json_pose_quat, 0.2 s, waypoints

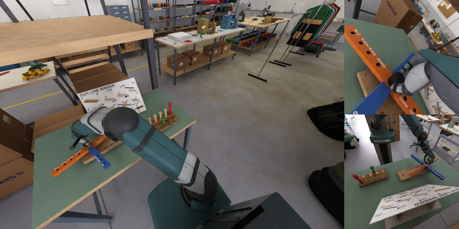R 566 470 111, 0 0 -100, 75 66 0, 18, tips 15 23 124, 15 67 125, 7 45 63. Base. Head -25 47. Camera 11 138 754, 62 -29 -73, -43 -90 0
{"arm": {"position": [0.566, 0.470, 0.111], "rotation": [0.001, -0.410, -0.912, 0.001], "gripper": 0.018, "thumb": [0.015, 0.023, 0.124], "index": [0.015, 0.067, 0.125], "middle": [0.007, 0.045, 0.063]}, "base": [0.000, 0.000, 0.000], "head": [-0.444, 0.815]}

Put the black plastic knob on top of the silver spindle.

{"arm": {"position": [0.567, 0.470, 0.108], "rotation": [0.002, -0.409, -0.912, 0.001], "gripper": 0.024, "thumb": [0.008, 0.020, 0.124], "index": [0.022, 0.071, 0.125], "middle": [0.007, 0.045, 0.066]}, "head": [-0.442, 0.815]}
